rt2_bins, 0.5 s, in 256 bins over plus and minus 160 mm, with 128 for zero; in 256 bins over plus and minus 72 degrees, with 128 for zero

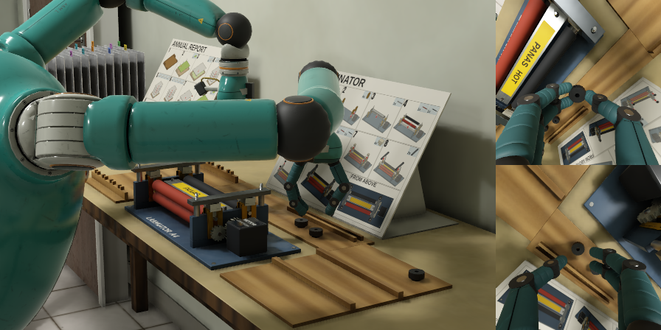R 562 -172 863, 0 0 -100, -72 70 0, 33, tips 0 -25 145, 12 24 147, -12 24 146. L 520 67 936, -1 -2 -100, 78 62 -2, 15, tips 0 17 145, 12 -17 146, -12 -14 146. Base. Camera -274 -1378 1308, 48 84 -24, 87 -50 0

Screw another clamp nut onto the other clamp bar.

0 128 128 128 128 128 128 190 128 128 128 128 128 128 128 128 128 107 179 136 129 129 173 255 128 128 128 128 128 128 128 128 128 128 128 128
